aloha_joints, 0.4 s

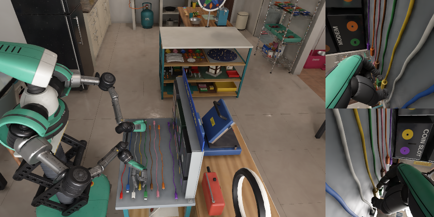R joints 67 35 -98 97 9 -99 56, 503 -227 794, 1 -76 -64, 100 1 0, 10, tips 15 29 124, 15 64 125, 6 43 74, -10 40 66, -22 39 59. L joints 76 30 -109 96 19 -100 64, 498 209 795, -1 77 -64, -100 -1 0, 10, tips 15 -28 125, 15 -64 126, 6 -43 74, -10 -40 66, -21 -39 60. Torso joints 262. Base. Camera 569 -889 1840, 5 78 -62, 100 -5 2
[1.333, 0.519, -1.896, 1.677, 0.334, -1.746, 1.121, 0.11, 0.015, -0.028, 0.125, 0.015, -0.064, 0.126, 0.006, -0.043, 0.074, -0.010, -0.040, 0.066, -0.021, -0.039, 0.060, 1.174, 0.608, -1.702, 1.699, 0.165, -1.724, 0.978, 0.10, 0.015, 0.029, 0.124, 0.015, 0.064, 0.125, 0.006, 0.043, 0.074, -0.010, 0.040, 0.066, -0.022, 0.039, 0.059, 0.262, 0.000, 0.000, 0.000]

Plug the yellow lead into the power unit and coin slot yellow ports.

[1.323, 0.511, -1.900, 1.657, 0.324, -1.734, 1.125, 0.10, 0.016, -0.030, 0.124, 0.015, -0.065, 0.126, 0.006, -0.043, 0.075, -0.010, -0.040, 0.066, -0.021, -0.039, 0.060, 1.165, 0.601, -1.705, 1.683, 0.159, -1.714, 0.983, 0.10, 0.016, 0.029, 0.124, 0.015, 0.065, 0.126, 0.006, 0.043, 0.075, -0.010, 0.040, 0.067, -0.021, 0.038, 0.059, 0.261, 0.000, 0.000, 0.000]
